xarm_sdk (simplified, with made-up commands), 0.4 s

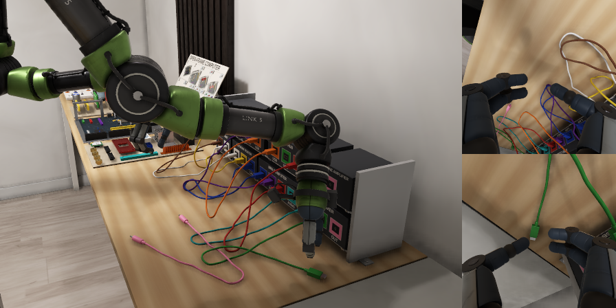R 555 -402 830, 5 -3 -100, 63 77 1, 27, tips 0 -22 130, 12 21 131, -12 21 131. L 383 110 896, 2 -2 -100, 87 49 0, 32, tips 0 25 130, 12 -24 131, -12 -24 131. Base. Camera 114 -978 1305, 39 85 -36, 91 -42 0
right.set_servo_cartesian([554.5, -402.5, 829.7, 179.7, 3.1, 140.6])
right.set_gripper_position(180)
right.move_thumb(0.0, -22.5, 129.8)
right.move_index(11.5, 21.3, 130.7)
right.move_middle(-11.5, 21.5, 130.9)
left.set_servo_cartesian([383.3, 110.0, 895.8, 179.8, 1.7, 119.5])
left.set_gripper_position(215)
left.move_thumb(0.0, 25.0, 129.9)
left.move_index(11.5, -24.4, 130.8)
left.move_middle(-11.5, -23.6, 131.0)
base.move(0.0, 0.0, 0.0)

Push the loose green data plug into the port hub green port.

right.set_servo_cartesian([555.9, -413.2, 803.4, 179.8, 4.0, 129.9])
right.set_gripper_position(191)
right.move_thumb(0.0, -23.5, 130.1)
right.move_index(11.5, 21.9, 130.9)
right.move_middle(-11.5, 22.4, 131.1)
left.set_servo_cartesian([383.4, 109.7, 895.8, 179.9, 1.7, 119.5])
left.set_gripper_position(216)
left.move_thumb(0.0, 25.1, 129.9)
left.move_index(11.5, -24.5, 130.7)
left.move_middle(-11.5, -23.8, 130.9)
base.move(0.1, 0.1, 0.0)
